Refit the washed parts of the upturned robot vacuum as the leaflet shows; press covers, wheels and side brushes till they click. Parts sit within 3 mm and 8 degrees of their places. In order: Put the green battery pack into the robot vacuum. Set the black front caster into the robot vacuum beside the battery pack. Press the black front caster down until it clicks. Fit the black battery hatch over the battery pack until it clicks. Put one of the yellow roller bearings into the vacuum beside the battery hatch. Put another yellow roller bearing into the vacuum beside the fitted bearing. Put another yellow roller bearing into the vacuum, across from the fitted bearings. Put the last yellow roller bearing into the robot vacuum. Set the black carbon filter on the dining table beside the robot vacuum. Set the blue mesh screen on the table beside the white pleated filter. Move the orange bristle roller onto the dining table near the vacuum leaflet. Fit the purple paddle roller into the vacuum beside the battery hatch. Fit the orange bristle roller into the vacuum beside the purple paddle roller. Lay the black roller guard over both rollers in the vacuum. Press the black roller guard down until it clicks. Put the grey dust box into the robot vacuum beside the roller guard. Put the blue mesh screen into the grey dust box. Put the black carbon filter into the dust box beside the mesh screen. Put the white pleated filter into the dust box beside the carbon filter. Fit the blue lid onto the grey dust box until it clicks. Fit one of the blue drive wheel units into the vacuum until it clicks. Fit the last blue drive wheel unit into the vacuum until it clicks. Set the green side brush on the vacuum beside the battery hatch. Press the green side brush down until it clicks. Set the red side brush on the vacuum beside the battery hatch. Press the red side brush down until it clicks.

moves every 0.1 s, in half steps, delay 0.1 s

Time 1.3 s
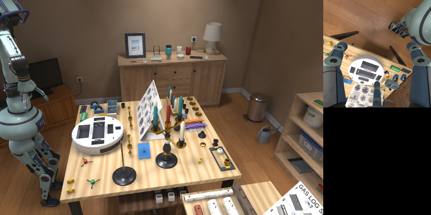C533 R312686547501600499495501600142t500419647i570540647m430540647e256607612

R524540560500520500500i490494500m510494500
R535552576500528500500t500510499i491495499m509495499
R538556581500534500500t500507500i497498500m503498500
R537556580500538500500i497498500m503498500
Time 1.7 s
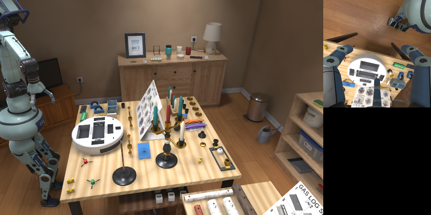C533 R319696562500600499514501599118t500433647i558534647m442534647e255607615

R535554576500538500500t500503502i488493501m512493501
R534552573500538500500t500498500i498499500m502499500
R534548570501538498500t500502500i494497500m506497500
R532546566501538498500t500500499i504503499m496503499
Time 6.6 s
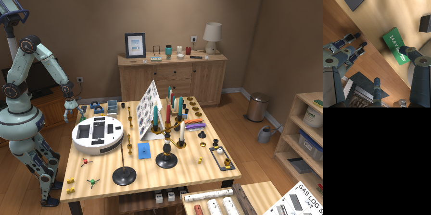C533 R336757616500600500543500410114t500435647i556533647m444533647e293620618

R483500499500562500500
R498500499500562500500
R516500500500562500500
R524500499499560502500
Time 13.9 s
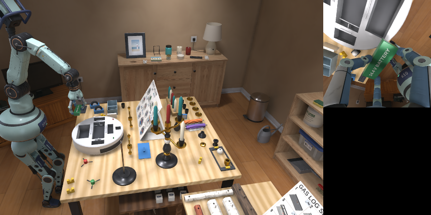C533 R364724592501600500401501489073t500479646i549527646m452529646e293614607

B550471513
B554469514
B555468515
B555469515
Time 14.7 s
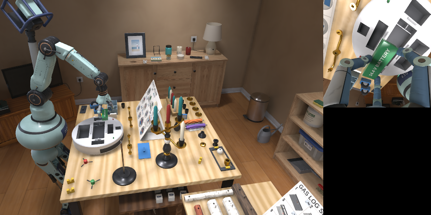C533 R412725581500600500402500481073t500479646i549527646m452529646e340614591

B519488506
R496496502500500500500 B509494503
hold
hold
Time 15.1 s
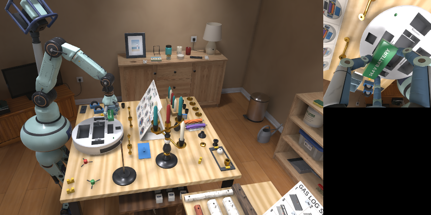C533 R418725580499600500402499481073t500479646i549527646m452529646e346614589

hold
hold
hold
R500500500
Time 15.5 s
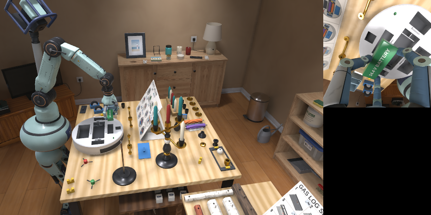C533 R417724580500600500402500481073t500479646i549527646m452529646e345614589

hold
hold
hold
R499514494
R497530488
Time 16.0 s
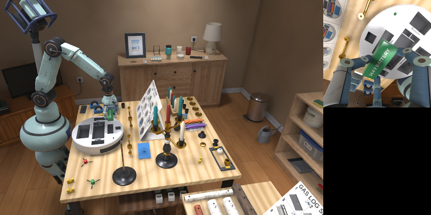C533 R417726580500600500402500481073t500479646i549527646m452529646e346615589

R495548481500502500500
R496560476501502498500
R498558480501502498500
R496546486
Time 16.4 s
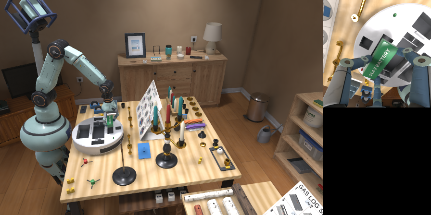C533 R417738575500600501402500482073t500479646i549527646m452529646e352618586

R496530492
R498518496
R500508497
R500502500
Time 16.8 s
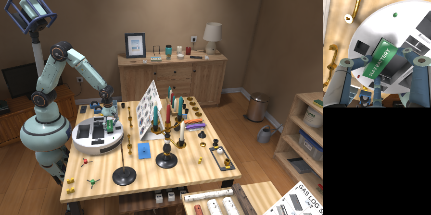C533 R416743574500600500402500482073t500479646i549527646m452529646e355620585

R500500500
hold
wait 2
R499506502499502502500
R499512504498502506500
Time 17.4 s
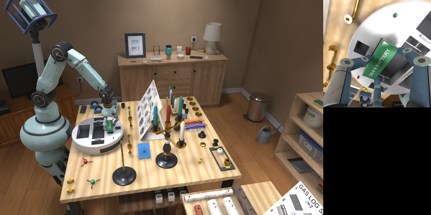C533 R416743574500600500402500483073t500479646i549527646m452529646e356620585

R499512504
R500510503
R500508500499500502500
R500510500
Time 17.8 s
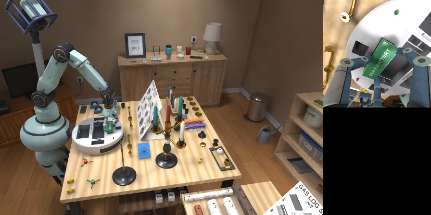C533 R416746575498600499401497483073t500479646i549527646m452529646e358621586

R500508500
R500506500
R500504500
hold
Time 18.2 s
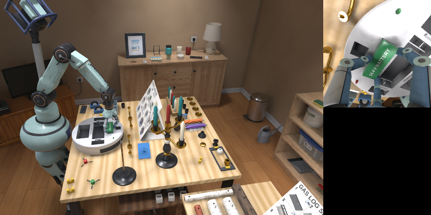C533 R416747575497600499401497483073t500479646i549527646m452529646e359622586

hold
hold
R500504500
R500508500
hold
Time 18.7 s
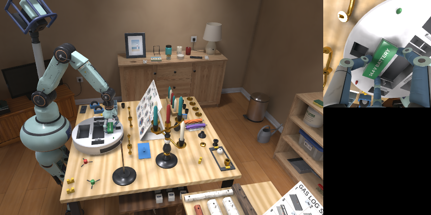C533 R416748575497600499401497483073t500479646i549527646m452529646e360623585

hold
Rt500491500i507505500m494503500
Rt500488500i511506499m491505500
R500500500t500489499i513508498m490506499
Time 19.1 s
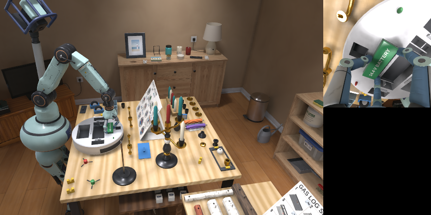C533 R416749575497600499401497483078t500476646i551529646m450530646e360623585

R500502500t500488499i508505499m494504500
Rt500496500i499500500m501500500
Rt500502501i495498501m503498501
Rt500506501i495497501
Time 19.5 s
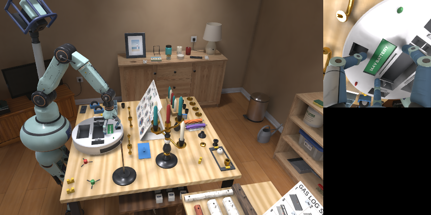C533 R416749575497600499401497483098t500464645i559534645m443534646e360623585

Rt500505501
Rt500504501i498499501
Rt500505500
Rt500506500
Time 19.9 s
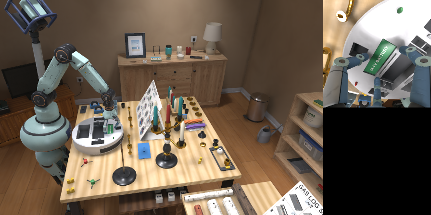C533 R416749575497600499401497483089t500470647i556532646m445532646e360623585

hold
R497498500t500501500i495497500m505496500
R489482507t500500499i490494500m510493500
R480466520500496500500t500500499i490494500m510493500
R461462543500474500500i490494500m511494500
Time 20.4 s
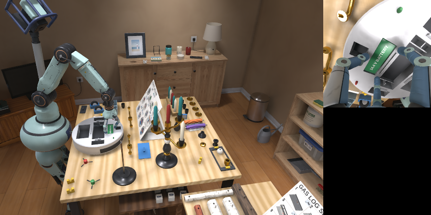C533 R415746576497600499401497483078t500471647i549528647m452528646e356620587

R444470565500452500500i490494500m511494500
R440482570502440501500i490494500m511494500
R442492564503434500500i489494500m510494500
R449496559503432500500i489494500m510494500
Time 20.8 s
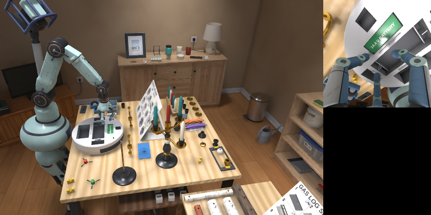C533 R403741589498600498414498449060t500471646i537521647m464521647e345614593

R450498557503434500500i497499499m503499499
R451500556502434501500t500508497i489494497m511494497
R451500553502434501500t500500499i497498499m503498499
R452502554504436501500t500506498i488493497m511493497
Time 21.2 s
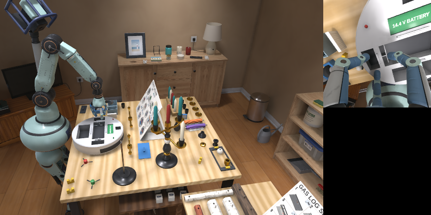C533 R392740601500600498450498413043t500475645i528516645m473516645e337611596

R451504556504436501500t500494502i501500502m499501502
R447512558503434502500
R447520558502438501500
R455534551503446500500
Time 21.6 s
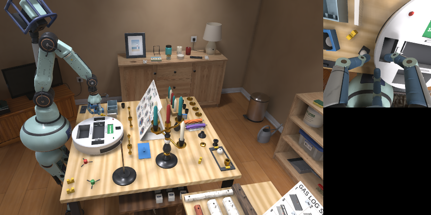C533 R381742614500600499497499400043t500471646i526515647m475515646e332610599

R468544538503456502500t500499500m499500500
R483538522503474502500
R494526508
R497514500501498498500
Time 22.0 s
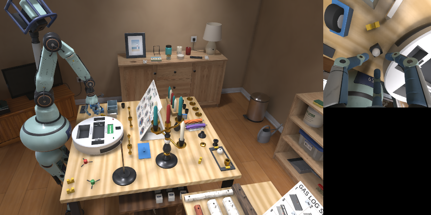C533 R375750621500600500524500403046t500469647i527515647m473515647e338612603

R499506502
hold
R500500500
R501500498
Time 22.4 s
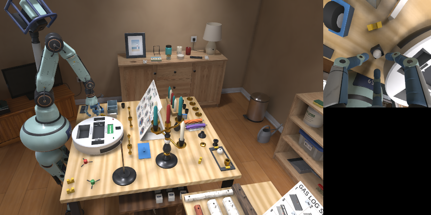C533 R375752621500600500524500403046t500469647i527515647m473515647e338612604

hold
hold
hold
R500522500499502502500
R501542498
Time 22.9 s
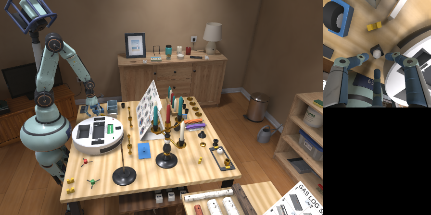C533 R375752621500600500524500403046t500469647i527515647m473515647e340613604

R503544500
R501532498
R498518499
hold
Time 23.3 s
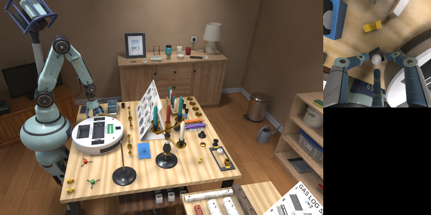C533 R375760621499600499523500403046t500469647i527515647m473515647e348617608

hold
hold
Rt500512500i491495500m508495501
hold
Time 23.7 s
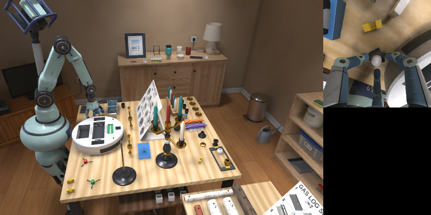C533 R375761621500600500523500403043t500471647i526515647m474515647e348617608

Ri491495500m509495500
Ri493497499m507496499
Ri495497499m506497499
Ri492496498m510495497
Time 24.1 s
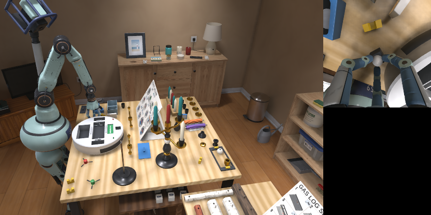C533 R375761621500600500523500403026t500480647i518510647m480511648e348617608

Rt500503499i489495497m513494495
Ri488494496m514493494
Rt500505498i487494495
Rt500506498i486494494m514494493
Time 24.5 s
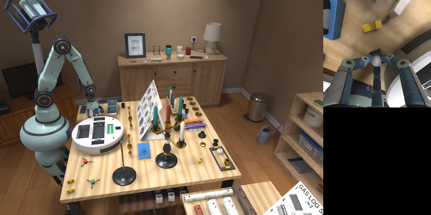C533 R375760620500600500523500403022t500480647i516508648m485508647e347617607

Rt500507497i485495493
hold
R500498500
R500484500
R502462501502498501500
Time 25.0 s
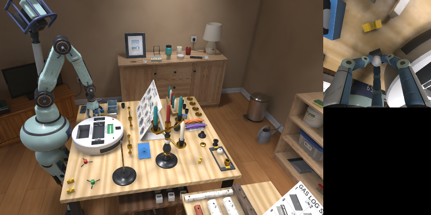C533 R375760620500600500523500403021t500480647i516509648m485508647e346616607

R500434500500492500500
R502414497498486499500
R517412485498482499500
R535420472499480502500
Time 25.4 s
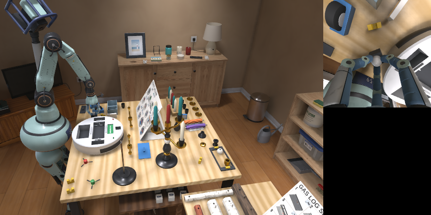C533 R376745620501600500530499405021t500480647i516509647m485508647e330609599

R557442456499480502500
R572468444498478499500
R578488437498476499500
R580496433497476498500
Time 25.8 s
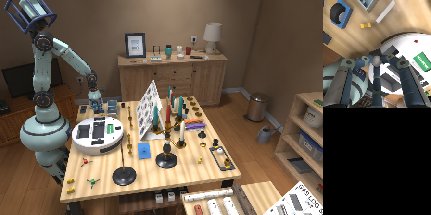C533 R389734610501600499545499411021t500480647i516509647m485508647e330609596

R579502432497476498500
R579502432497476498500
R580502433497476498500
R580504433498478496500
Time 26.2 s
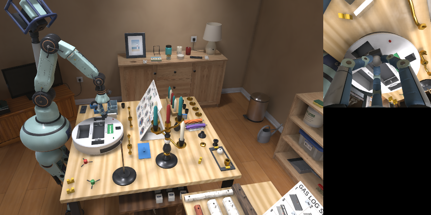C533 R406733595502600498561497420021t500480647i516509647m485508647e342613593

R578508434498480496500
R574510438498482499500
R564516448498486499500
R548520459500490497500
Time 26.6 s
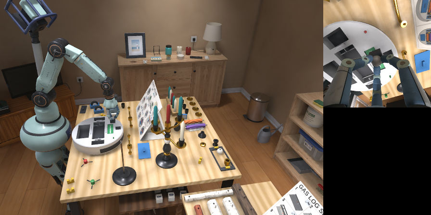C533 R422735581504600498572496430021t500480647i516509647m485508647e354619589

R528520474
R513516490
R504510498
R501504498498500499500
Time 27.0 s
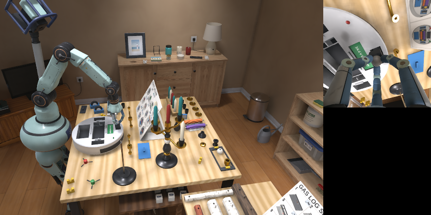C533 R428738577505600499574496433021t500480647i516509647m485508647e358621587

hold
hold
hold
R503508500500500503500
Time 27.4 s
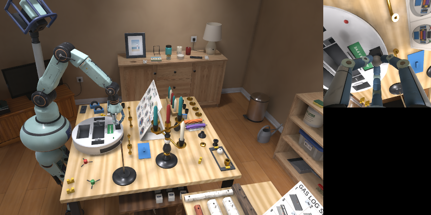C533 R428739577505600498574495433021t500480647i516509647m485508647e358621587

R503514500503500505500
R503516500
R501514498
R500510500
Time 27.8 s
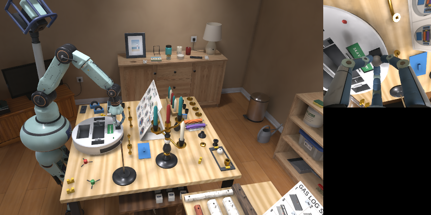C533 R429742576503600500574498433021t500480647i516509647m485508647e361623586

R500506500
R500504500
R500502500
hold
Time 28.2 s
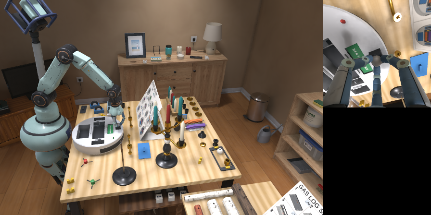C533 R428743577503600500574498433021t500480647i516509647m485508647e362624586

hold
R500512500
R501524498
R501528498
R500522500
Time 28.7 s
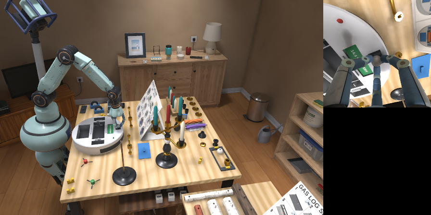C533 R429747576503600500574498433021t500480647i516508647m485508647e364626586

R500512500t500502499i499500498m501501499
Rt500503499i498501498
Rt500504499i497500497m501502498
Rt500505499i495499497m503501498
Rt500504499i496499498
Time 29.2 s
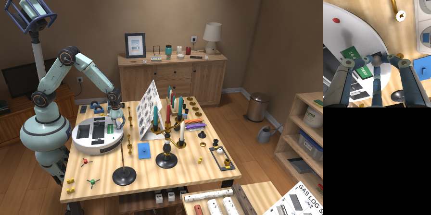C533 R428748577503600500574498433023t500480647i517510646m484510646e365626586

Rt500501500i499499500m501499500
Rt500498500i502500501m499499501
Rt500496500i503501501m497501501
Rt500494499i505503500m495502500
Rt500491500i507504500m492504500
Rt500492500m494503500
Rt500497500
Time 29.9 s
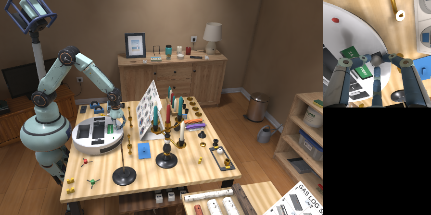C533 R429748576503600500574498433036t500472647i522513647m478513647e365626586

Rt500501500
hold
hold
hold
R500488500t500505500i495497500m505497500
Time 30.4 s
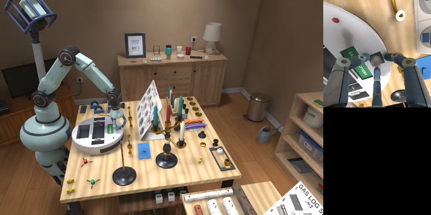C533 R429748576503600500574498433040t500472647i524514647m476514647e365626586

R500476500
R498476499t500505500i495497500m505497500
R500482497t500505500i495497500m505497500
R501490498t500505500i495497500m505497500
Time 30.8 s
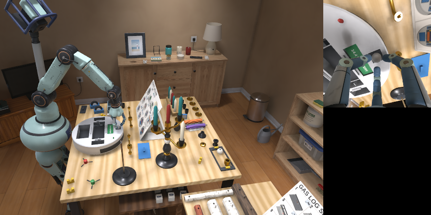C533 R428744576503600499574498433028t500478647i519511647m481511647e362624586

Rt500505500i495497500m505497500
Rt500505500i495497500m505497500
Rt500505500i495497500m505497500
R500508500t500505500i495497500m506497500
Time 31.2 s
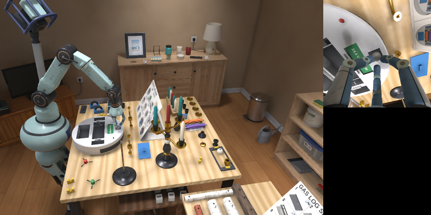C533 R429743576503600500574498433015t500484647i513508647m487507647e362624586

R500516500t500505500i495497500m506497500
R500520500t500505500i495497499m506497499
R500520500t500499500m506497499
R500524500t500506497i491495495m508495495
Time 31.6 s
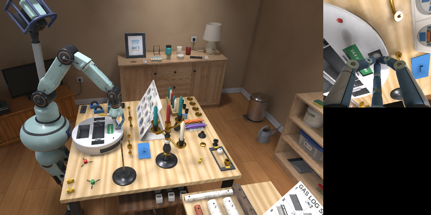C533 R428745576503600500574498433007t500488647i510506648m491506648e363625586

R501528498
R500528500
hold
hold
R501502498t500504498i493496496m506496496
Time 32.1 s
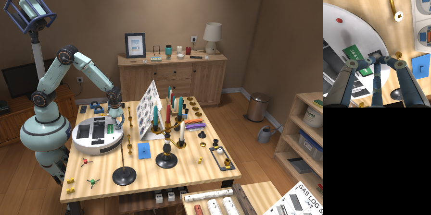C533 R428746576503600500574497433008t500487646i510506647m491506647e363625586

R501478498t500497499i501500498m498501498
R501464498499500502500t500488501i510505500m489506500
R500464500t500484502i515509502m484510502
R499480502
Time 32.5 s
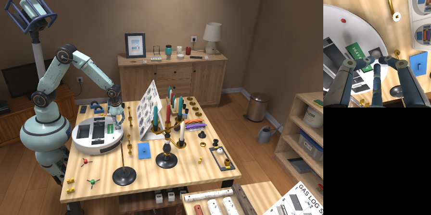C533 R428740576502600499574498433024t500478647i517510646m484509646e360623586

R502492501i507504500
hold
hold
hold
